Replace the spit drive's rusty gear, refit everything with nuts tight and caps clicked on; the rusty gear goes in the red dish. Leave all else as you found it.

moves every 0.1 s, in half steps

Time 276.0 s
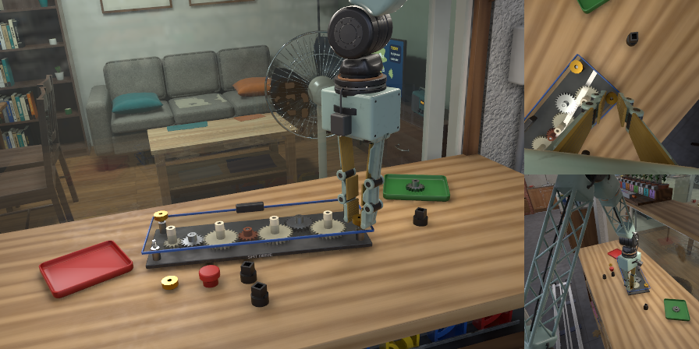C522 R540606463500600500562500422028e595426420

hold
hold
hold
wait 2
R500502500500464500500
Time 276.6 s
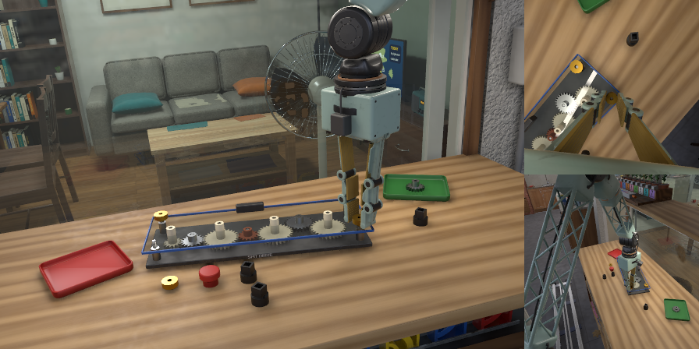C522 R540606463500600500562500422027e595426420

R500500500500430500500
R500500500500416500500
R500500500500416500500
R500500500500418500500
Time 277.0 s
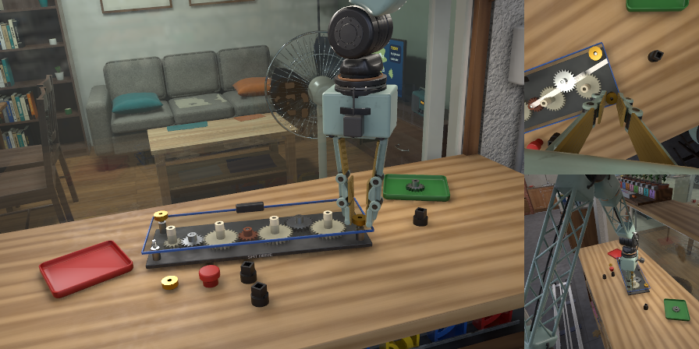C522 R540606463500600500594500467026e595426420

R500500500500416500500
R500500500500416500500
R499500502501416498500
R499500502500416500500
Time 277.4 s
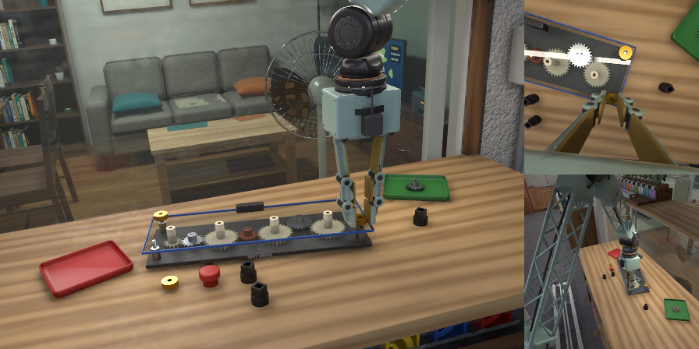C522 R540606463500600500596500528026e595426420

R497500501500416500500
R497500501500418500500
R497500501502416501500
R497500501502416501500
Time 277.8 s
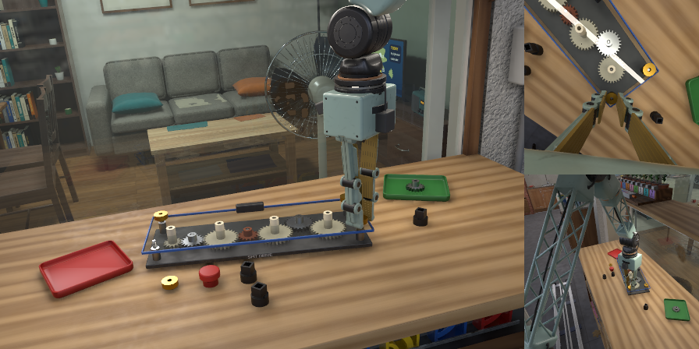C522 R541606463500600500562500578026e595426420

R497500501500416500500
R497500501500418500500
R498500499502416501500
R498500499500416500500
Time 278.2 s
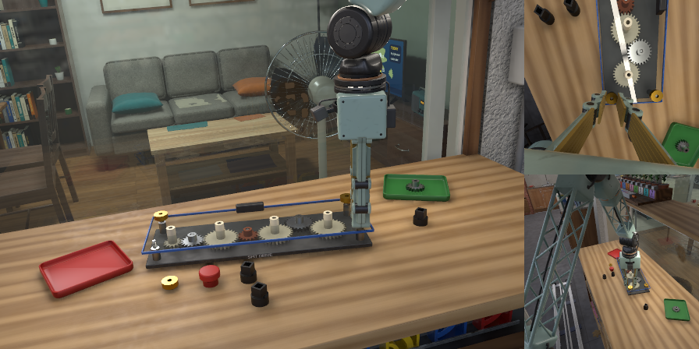C522 R541606463500600500505500600026e595426420

R498500499500416500500
R498500499500416500500
R498500499500416500500
R498500499499416502500
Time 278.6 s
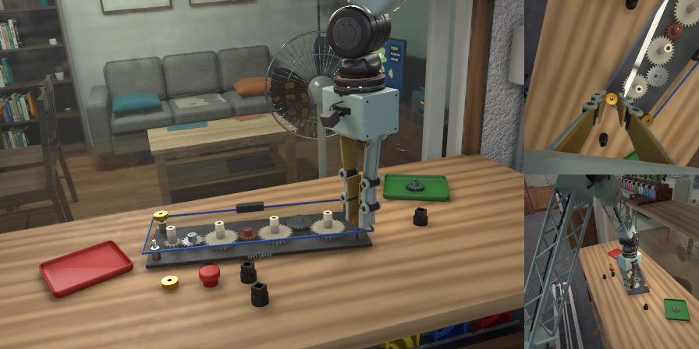C522 R540606463501600500446500584026e595426420

R498500499499416502500
R498500499500416500500
R497500498500416500500
R498500499500416500500
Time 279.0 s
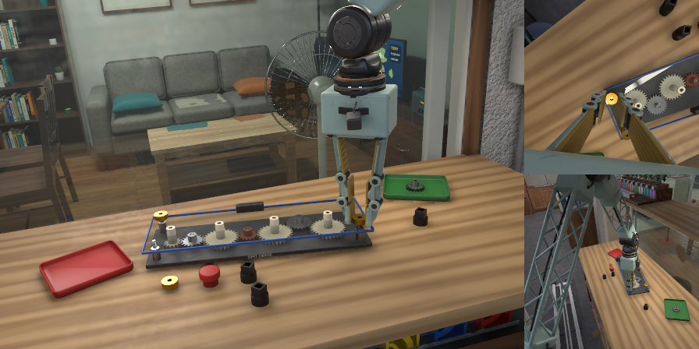C522 R540606463500600500407500537026e595426420

R498500499500418500500
R499500497499416502500
R499500497499416502500
R499500497500416500500
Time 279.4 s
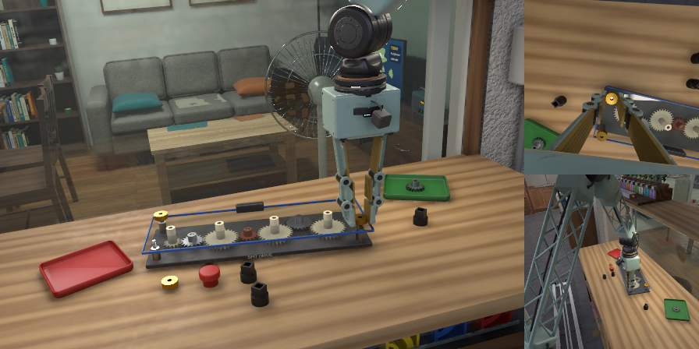C522 R540606463500600500403500477026e595426420

R499500497500430500510
R499500497500460500500
hold
hold
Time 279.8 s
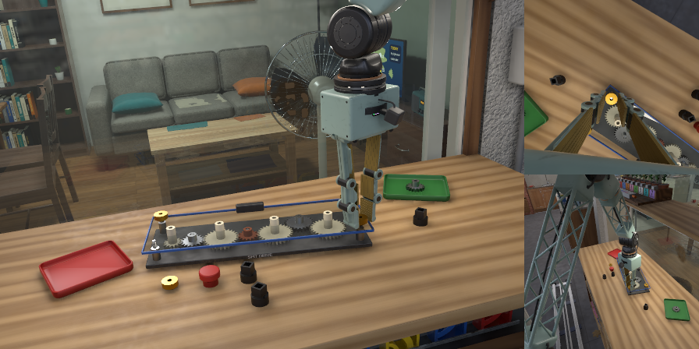C522 R540606463500600500416500446037e595426420

hold
hold
R500500500500514500500
R500500500500546500500
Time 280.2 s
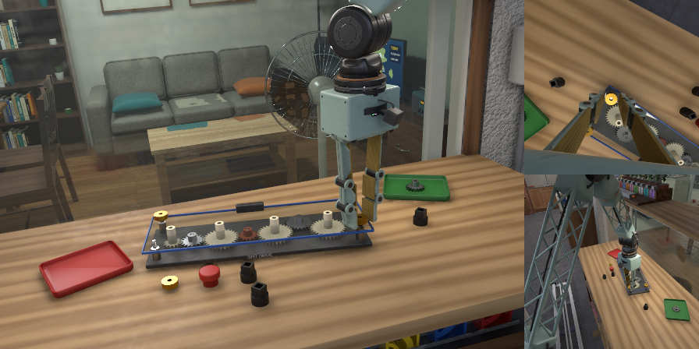C522 R540606463500600500412500453037e595426420

R500500500500572500500
R500500500500582500500
R500500500500584500500
R500500500499584502500
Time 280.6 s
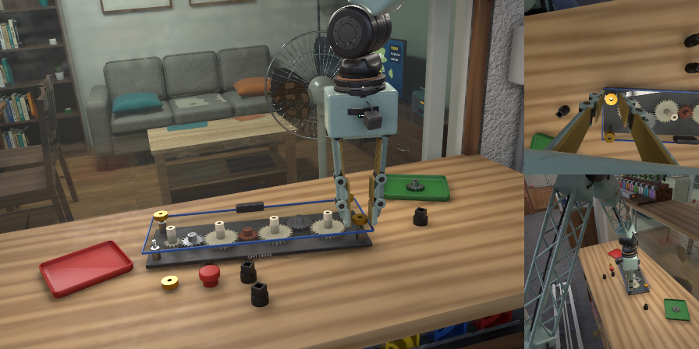C522 R540606463500600500401500512037e595426420

R500500500499584502500
R500500500500584500500
R500500500500584500500
R500500500500582500500
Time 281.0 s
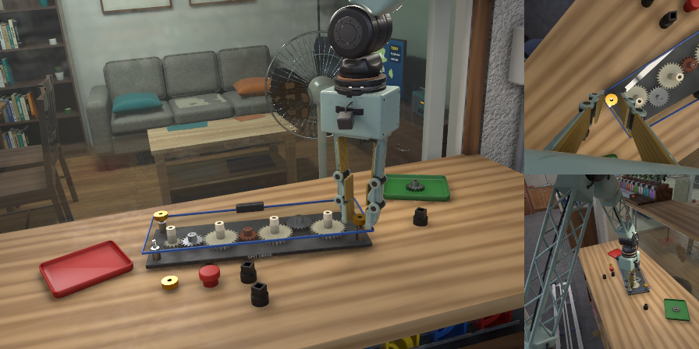C522 R540606463500600500426500567037e595426420

R500500500500584500500
R500500500500584500500
R500500500500584500500
R500500500500582500500
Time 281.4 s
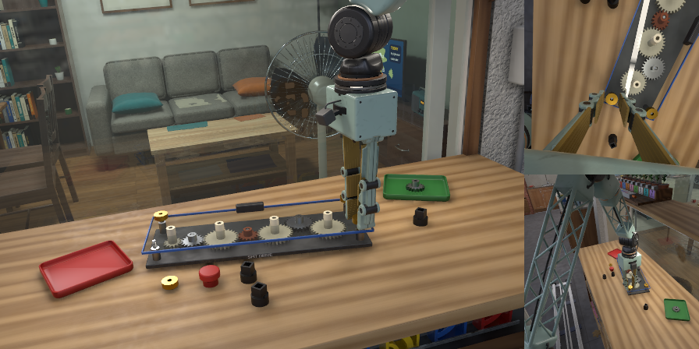C522 R540606463500600500479500598037e595425420

R500500500500584500500
R500500500500584500500
R500500500500582500500
R500500500500582500500
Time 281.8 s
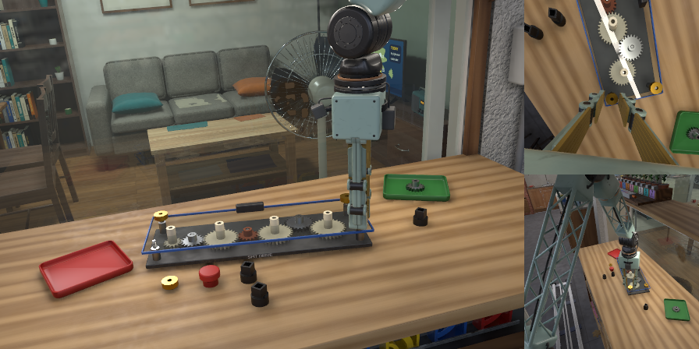C522 R540606463500600500539500592037e595425420

R500502500500584500500
R500500500500584500500
R500500500499584502500
R500500500499584502500
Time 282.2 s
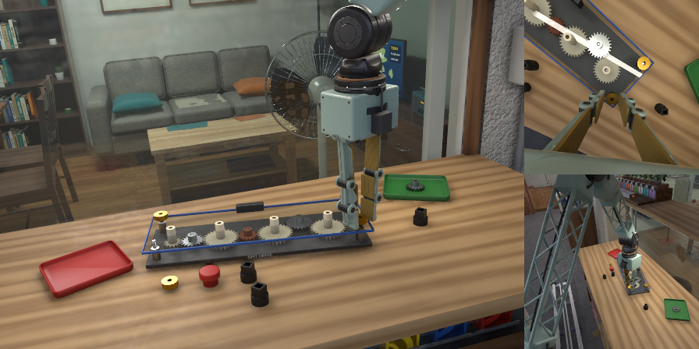C522 R540606463500600500585500552037e595426420

R500500500500584500500
R500500500500584500500
R500500500500584500500
R500500500500582500500
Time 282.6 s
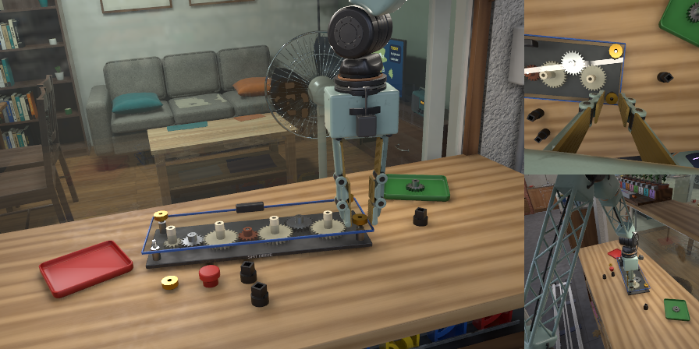C522 R540606463500600500600500493037e595426420

R500500500500582500500
R500500500500584500500
R500500500500584500500
R500500500500584500500
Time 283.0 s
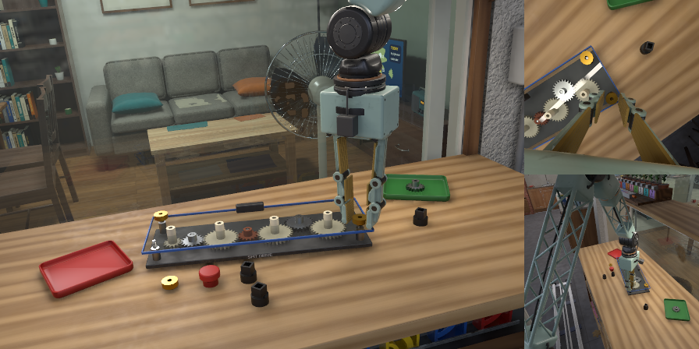C522 R540606463500600500577500436037e595426420

R500500500500582500500
R500500500500582500500
R500500500500580500500
R500500500500552500500
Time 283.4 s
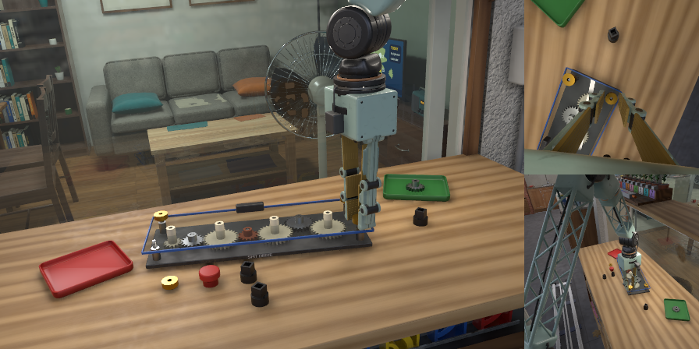C522 R540606463500600500529500404037e595426420

R499500502500520500500
hold
R500500500500500500463
hold
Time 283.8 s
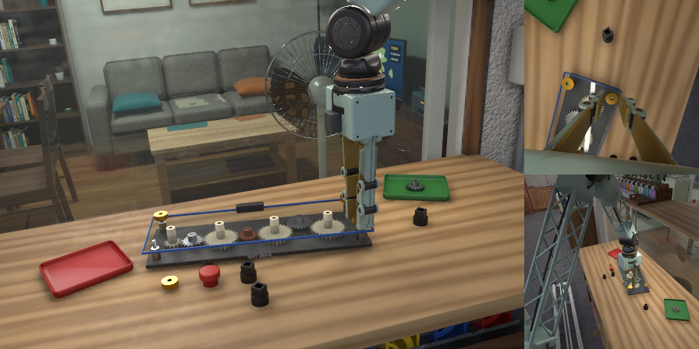C522 R540606463500600500525500403037e595426420

hold
hold
hold
hold
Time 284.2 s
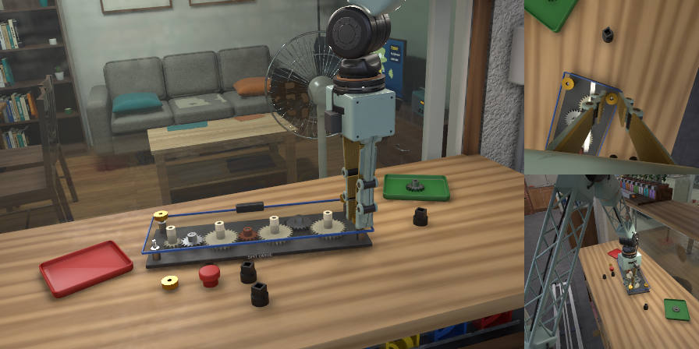C522 R540606463500600500525500403028e595426420

hold
hold
R500500500500464500500
R500500500500430500500
R500500500500418500500
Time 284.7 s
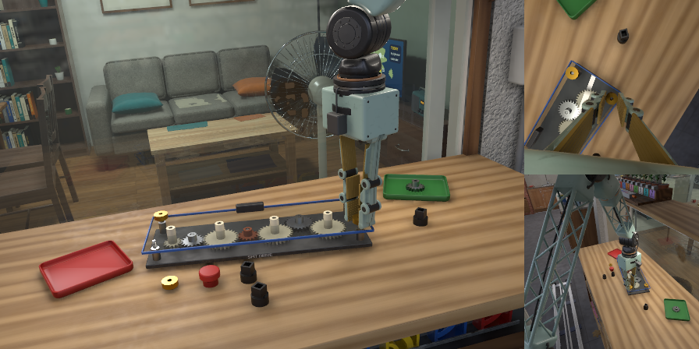C522 R540606463500600500555500416028e595426420

R500500500500418500500
R500500500500416500500
R500500500500416500500
R500500500500416500500
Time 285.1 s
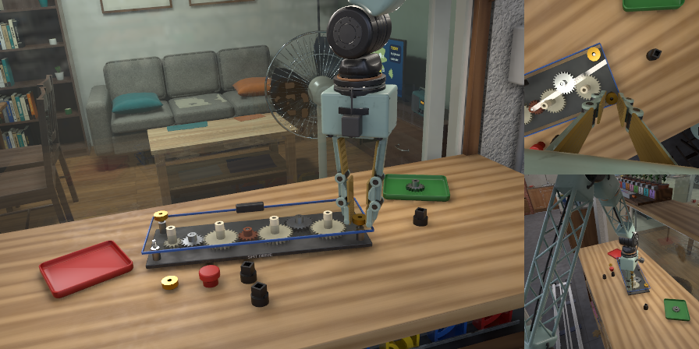C522 R540606463500600500593500464028e595426420

R500500500500416500500
R500500500500416500500
R500500500500416500500
R499500502500416500500
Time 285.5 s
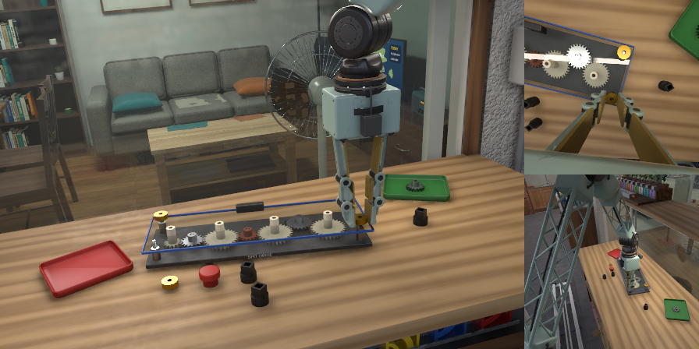C522 R540606463500600500597500524028e595426420

R499500502500416500500
R499500502500416500500
R497500501500416500500
R497500501500416500500
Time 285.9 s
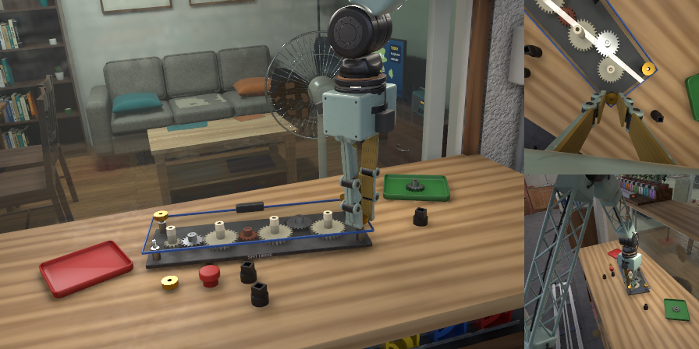C522 R540606463500600500564500576028e595426420

R497500501500416500500
R497500501500418500500
R497500501500416500500
R498500499500416500500
